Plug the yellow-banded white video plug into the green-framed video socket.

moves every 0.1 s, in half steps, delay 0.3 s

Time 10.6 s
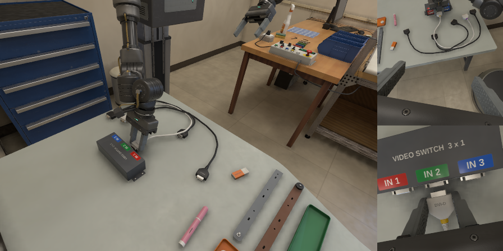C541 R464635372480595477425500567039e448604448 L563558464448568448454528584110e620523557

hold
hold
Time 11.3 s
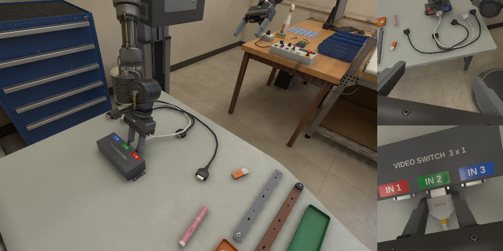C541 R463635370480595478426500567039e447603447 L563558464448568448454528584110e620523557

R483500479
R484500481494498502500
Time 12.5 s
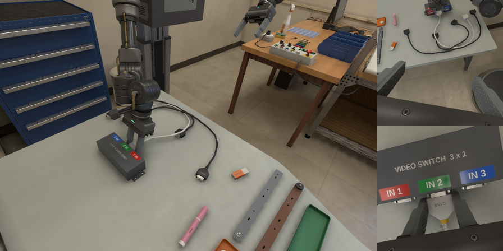C541 R462635369479595477426500567039e447603446 L563558463448568449454528584110e620523556

hold
R503498501500500500514
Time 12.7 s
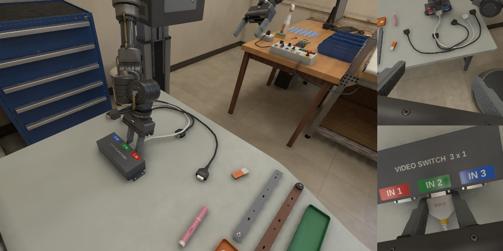C541 R462635369479595477426500567039e446603446 L563558463448568448454528584110e620523557

R500498500
hold
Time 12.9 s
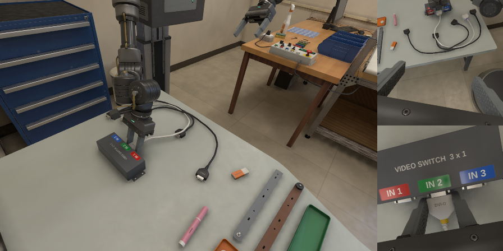C541 R462635369479595477426500567039e446603446 L563558463448568448454528584110e620523557

hold
R501492502
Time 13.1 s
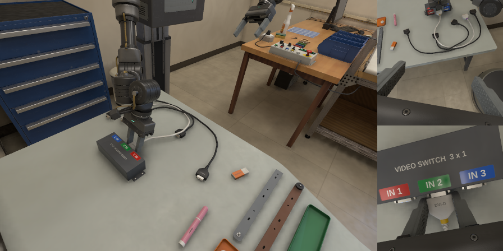C541 R462635369479595477426500567039e446603446 L563558464448568448454528584110e620523557

R501482504499500498504
R504468505497500497500
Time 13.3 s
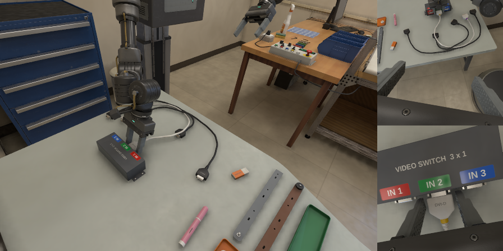C541 R462635369479595477426500567053e446603446 L563558464448568448453528584110e620523557

R507460506493500494514
R510448505487500488500
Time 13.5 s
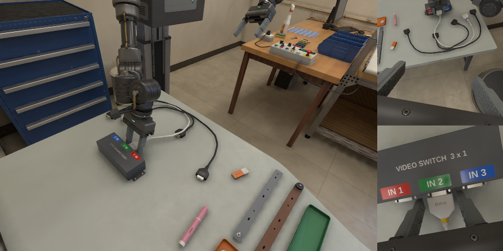C541 R462634369479595477426500567053e447603446 L563558464448568448453528584110e620523557

R515440505479500480518
R517430504475500475500
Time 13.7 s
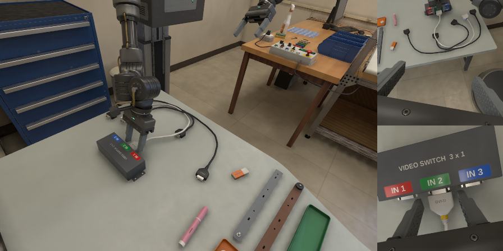C541 R463631370480595476426502567057e449603447 L563558464448568448454528584110e620523557

R515426505475500475520
R515430505477500479500
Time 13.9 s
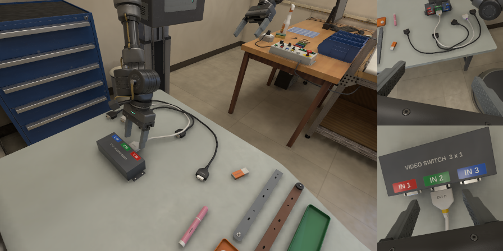C541 R464626370484595472426507567071e452604449 L563558464448568448454528584110e620523557

R513442506481500484508
R508456503487500488500
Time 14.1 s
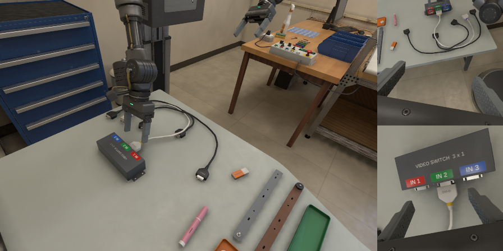C541 R465619371493593464427520566088e456605452 L563558464448568448454528584110e620523557

R503470503491500493500
R503484501
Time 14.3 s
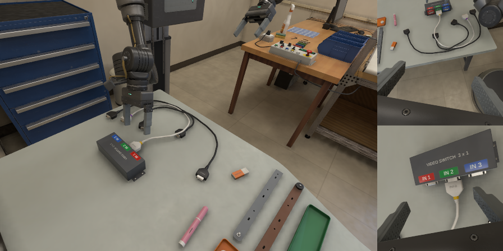C541 R467612371500590456429531563104e462605454 L563558464448568448454528584110e620523557

hold
hold
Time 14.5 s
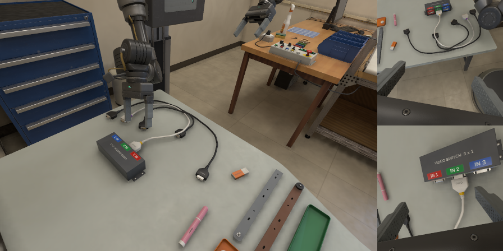C541 R468607372504587452431538562110e465604455 L563558464448568448454528584110e620523557

hold
hold
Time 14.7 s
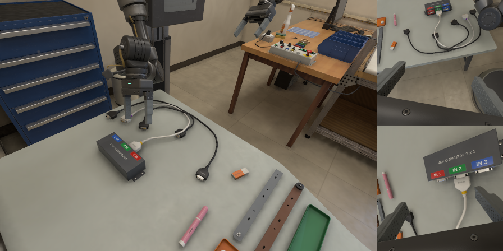C541 R468605372506586450431540561110e467604456 L563558464448568448454528584110e620523557

hold
hold
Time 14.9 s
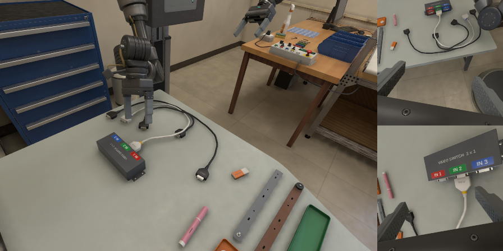C541 R468605372506586450431540561110e467604456 L563558464448568448454528584110e620523557

hold
hold
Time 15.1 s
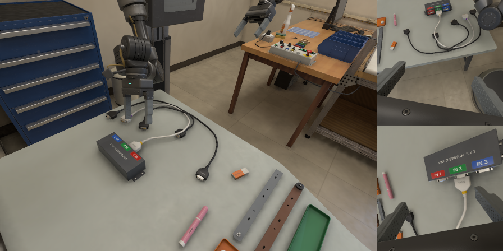C541 R468605372505586450431540561110e467604456 L563558464448568448454528584110e620523557

hold
hold
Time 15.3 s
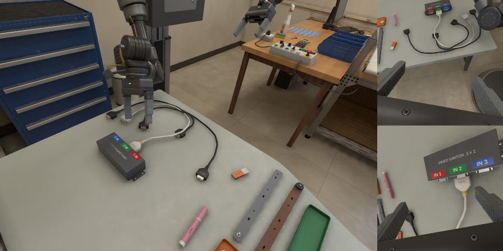C541 R468605372505586450431540561110e466604456 L563558464448568448454528584110e620523557

hold
hold
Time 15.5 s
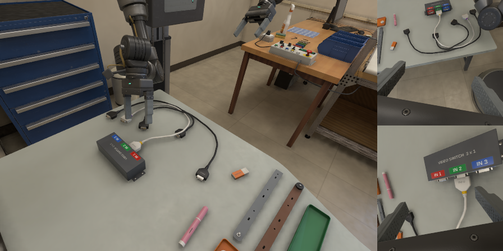C541 R468605372505586450431540561110e466604456 L563558464448568448454528584110e620523557

done
